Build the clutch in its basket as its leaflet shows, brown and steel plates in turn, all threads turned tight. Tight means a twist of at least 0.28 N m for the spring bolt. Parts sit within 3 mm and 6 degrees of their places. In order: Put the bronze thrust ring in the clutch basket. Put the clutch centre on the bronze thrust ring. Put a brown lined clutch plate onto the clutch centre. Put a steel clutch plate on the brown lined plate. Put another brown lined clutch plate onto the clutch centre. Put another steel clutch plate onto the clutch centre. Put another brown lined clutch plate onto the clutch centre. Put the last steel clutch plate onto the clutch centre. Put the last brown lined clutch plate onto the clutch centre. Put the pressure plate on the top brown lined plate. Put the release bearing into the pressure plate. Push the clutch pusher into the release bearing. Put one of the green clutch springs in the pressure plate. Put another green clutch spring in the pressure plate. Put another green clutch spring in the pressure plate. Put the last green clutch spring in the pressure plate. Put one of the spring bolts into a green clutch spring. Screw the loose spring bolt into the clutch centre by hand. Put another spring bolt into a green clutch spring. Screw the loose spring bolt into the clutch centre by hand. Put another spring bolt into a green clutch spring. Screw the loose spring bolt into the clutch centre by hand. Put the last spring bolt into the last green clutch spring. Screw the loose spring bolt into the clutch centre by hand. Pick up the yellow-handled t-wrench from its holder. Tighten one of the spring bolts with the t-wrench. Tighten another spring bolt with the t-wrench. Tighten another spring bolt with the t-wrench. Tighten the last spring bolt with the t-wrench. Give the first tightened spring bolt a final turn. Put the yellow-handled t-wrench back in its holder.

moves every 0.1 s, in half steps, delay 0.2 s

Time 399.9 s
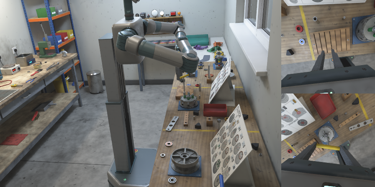C524 R563686715501600501415501447099e558631631 L565715776500600500480500402029e572622857

R499502498500512500500
hold
hold
R496502498500494500500
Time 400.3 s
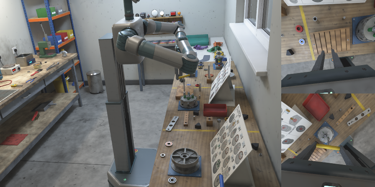C524 R563686715501600501408501462099e558633631 L565715776500600500480500402029e572622857

R496500498500486500500
R496490498500482500500
R497478500500484500500
R497476500500490500500
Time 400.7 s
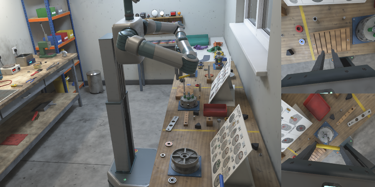C524 R563686715501600501409501458099e558633631 L565715776500600500480500402029e572622857

hold
hold
hold
hold
